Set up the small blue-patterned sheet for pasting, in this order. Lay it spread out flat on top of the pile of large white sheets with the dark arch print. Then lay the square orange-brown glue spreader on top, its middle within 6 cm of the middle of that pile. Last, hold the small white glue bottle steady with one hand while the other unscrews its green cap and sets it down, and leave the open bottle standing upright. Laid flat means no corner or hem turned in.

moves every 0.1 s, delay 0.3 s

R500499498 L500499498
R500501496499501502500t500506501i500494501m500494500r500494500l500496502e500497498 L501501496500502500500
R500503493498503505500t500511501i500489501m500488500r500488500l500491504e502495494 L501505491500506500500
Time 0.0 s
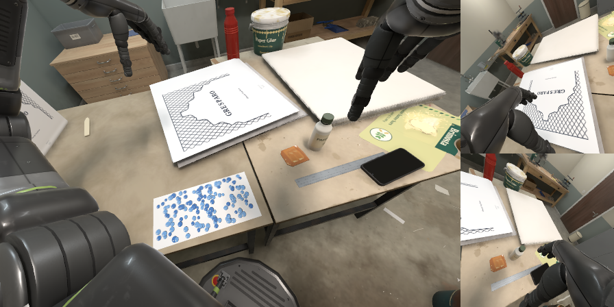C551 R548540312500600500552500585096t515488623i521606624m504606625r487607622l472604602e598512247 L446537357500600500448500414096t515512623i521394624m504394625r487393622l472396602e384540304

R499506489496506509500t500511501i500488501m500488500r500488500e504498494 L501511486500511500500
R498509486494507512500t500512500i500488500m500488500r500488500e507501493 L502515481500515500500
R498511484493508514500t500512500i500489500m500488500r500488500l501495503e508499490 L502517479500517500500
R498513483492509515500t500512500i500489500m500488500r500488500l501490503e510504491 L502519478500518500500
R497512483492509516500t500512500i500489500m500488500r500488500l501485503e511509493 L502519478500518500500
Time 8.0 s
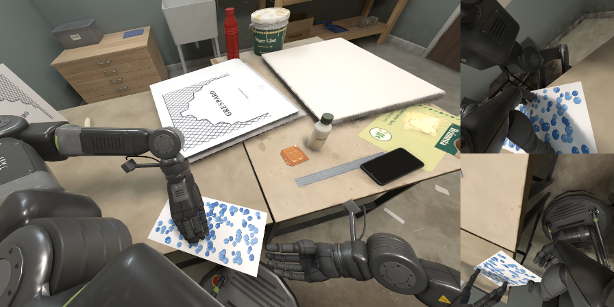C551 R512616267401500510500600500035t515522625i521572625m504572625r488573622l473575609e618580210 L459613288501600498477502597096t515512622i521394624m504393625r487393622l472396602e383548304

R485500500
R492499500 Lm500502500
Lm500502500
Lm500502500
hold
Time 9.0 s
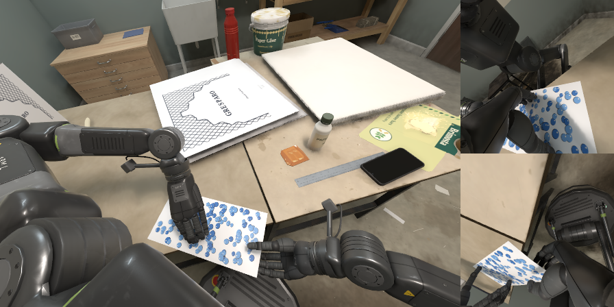C551 R502617268401500510500600500035t515522625i521572625m504572625r488573622l473575609e614584220 L459613288501600498477502597096t515511623i521394624m504393625r487393622l472396602e384548304

Rt500504500i500496500m500495500r500495500l500495500 Lt501497500
Rt500504500i500496500m500495500r500495500l500495500
Rt500505500i500496500m500495500r500495500l500495500
Rt500505500i500496500m500495500r500495500l500495500 Lt501498501m500502500
Rt500505500i500496500m500495500r500494500l500495500
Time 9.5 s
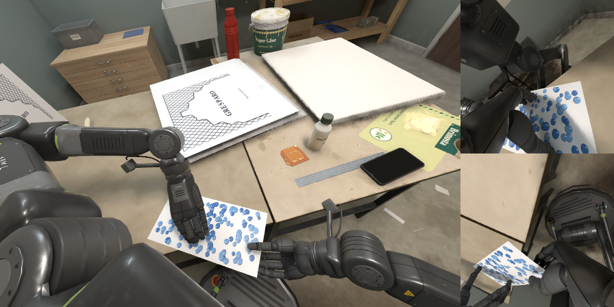C551 R502617268401500510500600500018t515531625i521565625m504563625r488564622l472567609e614584220 L459613288501600498477502597096t515510623i521394624m504393625r487393622l472396602e384548304

Rt500505500i500496500m500495500r500494500l500494500
Rt500505500i500496500m500495500r500494500l500494500
Rt500505500i500495500m500495500r500494500l500494500
Rt500506500i500495500m500495500r500494500l500494500 Lt500499500
Rt500506500i500495500m500495500r500494500l500494500
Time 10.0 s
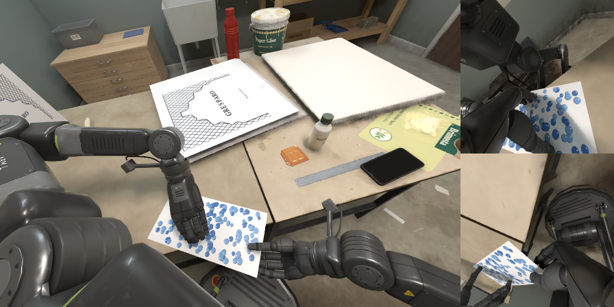C551 R502617268401500510500600500004t515538625i521559625m504556625r488555622l472558609e614584220 L459613288501600498477502597096t516509623i521394624m504394625r487393622l472396602e384548304

Rt500506499i500495500m500494499l501495500
Ri500494499m500494499 Lm500501501
Ri500492498
Rt501509498i500496499m500497499
Rt501514496i499494498m501496498
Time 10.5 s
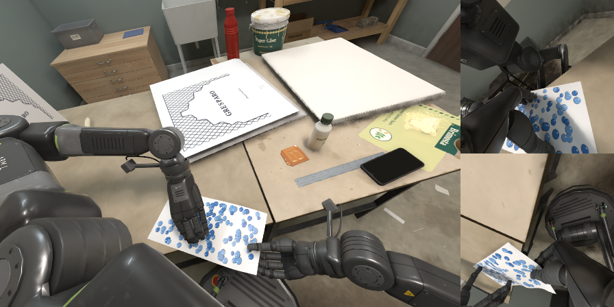C551 R502617268401500510500600500000t515541626i521554626m504551627r487547622l472550610e614584220 L459613288501600498477502597096t516509623i521394624m504394625r487393622l472396602e384548304

Rt501517495i499493497m501495497 Lm499500500
hold
hold
hold
hold
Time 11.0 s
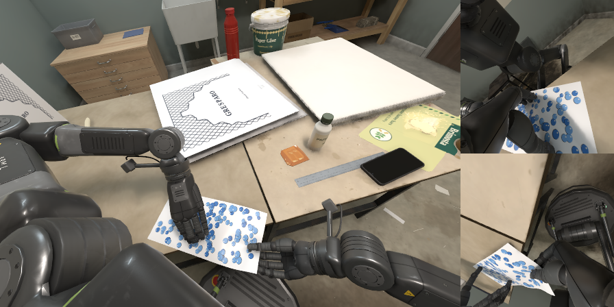C551 R502617268401500510500600500000t515542626i521554626m504550627r487547622l473549610e614584220 L459613288501600498477502597096t516509623i521394624m504394626r487393622l472396602e384548304

L498490502501497500500
L495479505501494501500
L493466508501490501500t500502500m501500500
L491458511500487501500t500504500
L489453512500486500500
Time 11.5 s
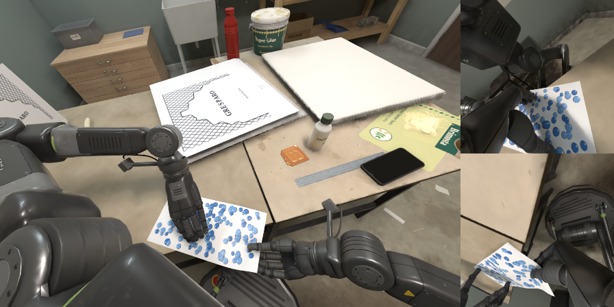C551 R502617268401500510500600500000t515543626i522555626m504550627r487547622l473549610e614584220 L459610288501600499474501597096t516508623i521394624m503394626r487393622l472396602e383548303

R501499499 L489452513501486500500t500502500
R502495500 L489452514501484501500
R503490501500501500500 L488453516500483501500
R504484502 L487459518500482501500
R504479503500501501500 L487465519500482501500
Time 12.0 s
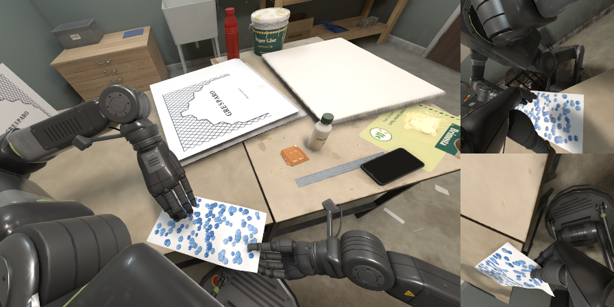C551 R502616268401500510500600500000t515543626i522555626m504550627r487547622l473549610e614584220 L453588295501600500452500588096t515512623i521394624m504394626r487393622l472396602e376554291

R504473505501502502500 L487471521500482501500
R503470505501503503500 L487477522500482501500
R503467506501503505500 L487484522500481501500
R502466507501503507500e504489500 L487487523500481501500
R500466508502503509500e503492501 L487489523501482500500e499505497
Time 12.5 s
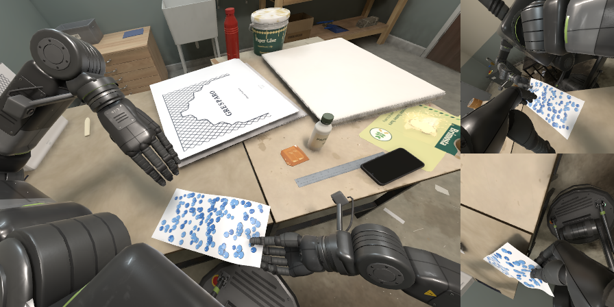C551 R503606270401499513499600501000t515543626i522555626m504550627r487547622l473549610e616580220 L446569305500600500427500568096t515512623i521394624m504394626r487393622l472396602e374556288

R498467508503503510500e501497501 L487489523501482500500
R497468508503504511500e500500501 L487490523500482500500
R496467509503504511500e499501502 L487489523500482501500
R496467509503504512500e498502503 L487489523501482501500
R496467509502503512500e497502504 L488489522501482500500
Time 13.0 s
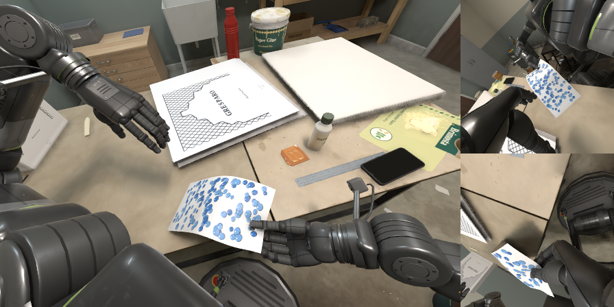C551 R503588275403484518485599504000t515543626i522555626m504550627r487547622l473549610e618576220 L439563318500600500408500539096t515512623i521394624m504394626r487393622l472396602e374557286

R497467509503503512500 L488489522501482500500
R496467509503504511500 L487489523501482500500
R496471508502504510500 L487489523500482500500
R497472507502503510500 L487489523500482500500
R498477506502503509500 L487489522501481501500
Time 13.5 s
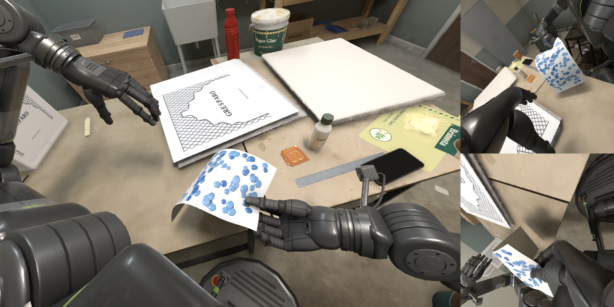C551 R502572280409466523467594510000t515543626i522555627m504550627r487547622l473549610e617577222 L432559329500600500400500510096t515512623i521394624m504394626r487393622l472396602e374557286

R498482504502502507500 L487489522501481501500
R499489502 L487489523501482500500
L487489523500482500500
L488489521500483500500
L489490519501484501500
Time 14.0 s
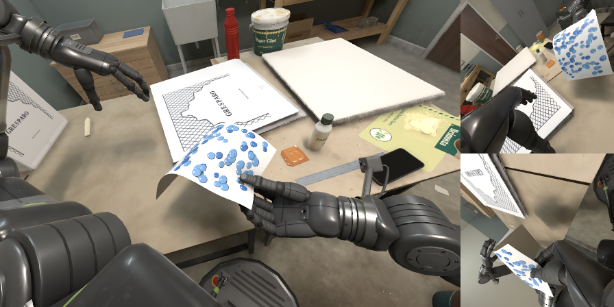C551 R500558284417450526453587515000t515543626i522555627m504550627r487547622l473549610e615577226 L424553343500600500404500473096t515512623i521394624m504394626r487393622l472396602e374554288

L491492515501487501500
L494493511501490500500
L497496506
hold
hold
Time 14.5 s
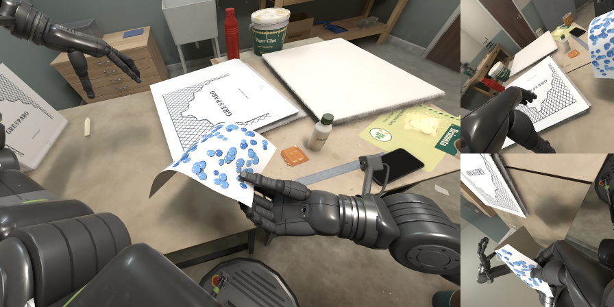C551 R500557284417450526452587515000t515543626i522555627m504550627r487547622l473549610e615577226 L418548353500600500415500447096t515512623i521394624m504394626r487393622l472396602e376552291

hold
hold
hold
L501498498
hold
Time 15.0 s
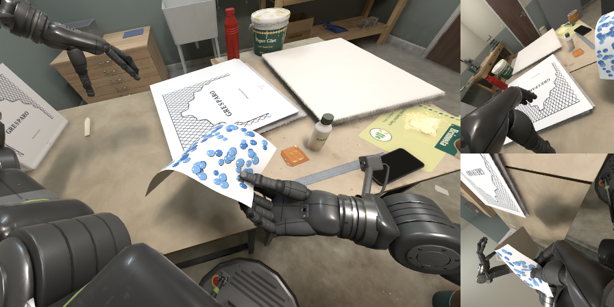C551 R500557284417450526452587515000t515543626i522555627m504550627r487547622l473549610e615577226 L418548355500600501417500445096t515512623i521394624m504394626r487393622l472396602e376551291

hold
hold
hold
hold
hold
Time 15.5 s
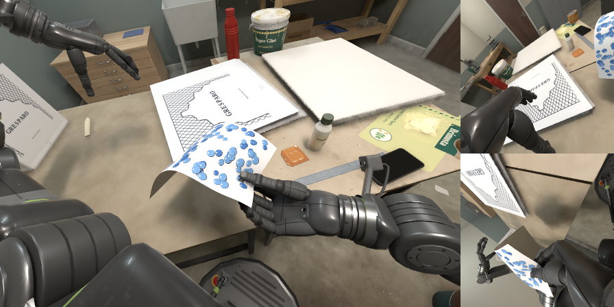C551 R500557284417450526453587515000t515543626i522555627m504550627r487547622l473549610e615577226 L418548354500600501417500445096t515512623i521394624m504394626r487393622l472396602e376551291

hold
hold
hold
hold
hold
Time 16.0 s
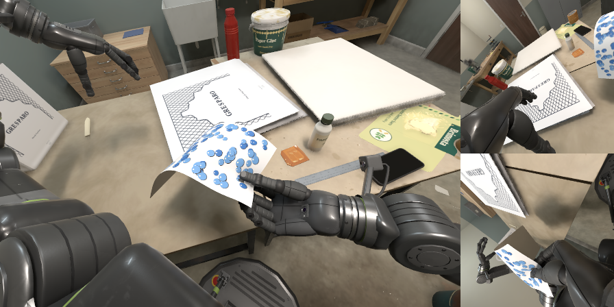C551 R500557284417450526453587515000t515543626i522555627m504550627r487547622l473549610e615577226 L418548354500600501417500445096t515512623i521394624m504394626r487393622l472396602e376551291

hold
hold
hold
hold
hold
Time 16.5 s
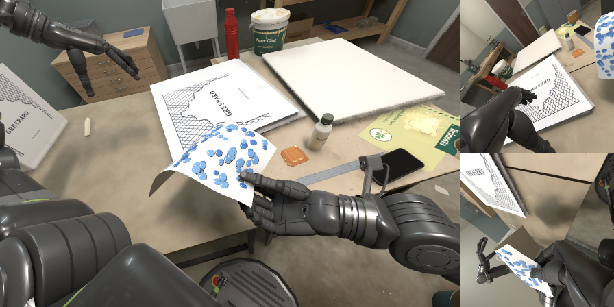C551 R500557284417450526453587515000t515543626i522555627m504550627r487547622l473549610e615577226 L418548354500600501417500445096t515512623i521394624m504394626r487393622l472396602e376551291

hold
R498496506500502500500
R494493514500503500500
R491490521500503500500
R489488526500504500500
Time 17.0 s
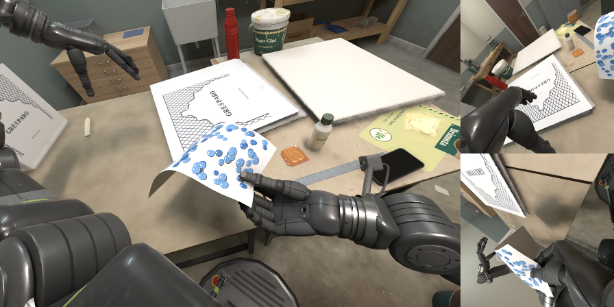C551 R500557284417450526453587515000t515543626i522555627m504550627r487547622l473549610e615577226 L418548354500600501417500445096t515512623i521394624m504394626r487393622l472396602e376551291

R488486531500506500500
R486485533500506500500
R486485535500506500500
R486486537500507501500e477497530
R487488537500507501500
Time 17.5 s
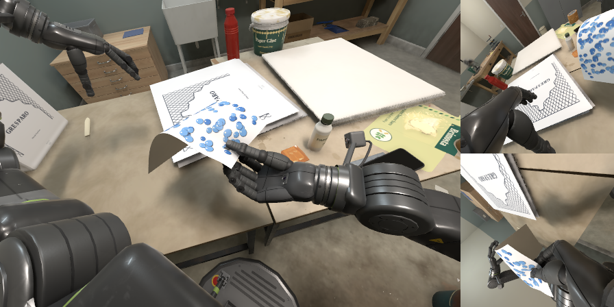C551 R494551298420450533454587519000t515543626i522555627m504550627r487547622l473549610e610573239 L418548354500600501417500445096t515512623i521394624m504394626r487393622l472396602e376551291

R487489537500507500500
R487490538500508500500
R488493539500508500500
R489495539500508500500
R489496539500508500500
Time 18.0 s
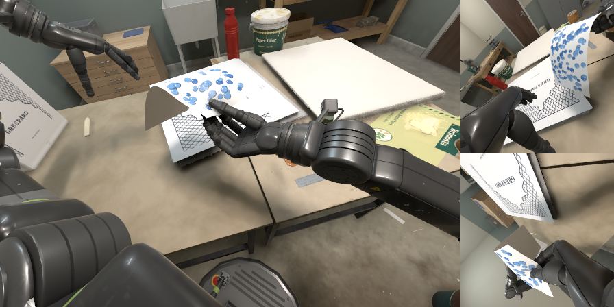C551 R487546317424450541456586524000t515543626i522555627m504550627r487547622l473549610e598572254 L418548354500600501417500445096t515512623i521394624m504394626r487393622l472396602e376551291

R489497539500508500500e472497519
R490499539500508500500e475489518
R491500540500508500500e477482517
R491501540500509500500e476478517
R491501540500509500500e474477516
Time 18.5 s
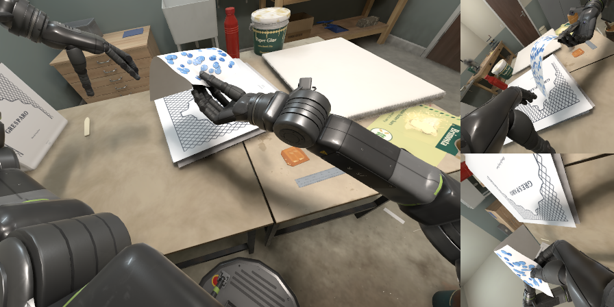C551 R481543339430450551460586530000t515543626i522555627m504550627r487547622l473549610e584571265 L418548354500600501417500445096t515512623i521394624m504394626r487393622l472396602e376551291

R491501539500508500500e472478515
R491501538499508500500e470477513
R492501535499507500500e470478512 Le501503502
R493500529500506500500e472480509
R495501523500505500500e475484507
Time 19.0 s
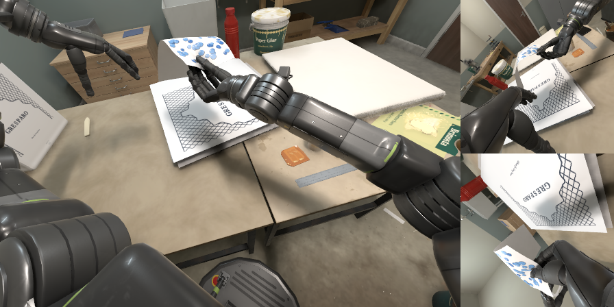C551 R475544363439450562465586536000t515543626i522555627m504550627r487547622l473549610e571560273 L418548354500600501417500445096t515512623i521394624m504394626r487393622l472396602e376551291

R497499516500504500500e480489504
R498499510500503500500
R499499505
R501500500
R503504496499500499500
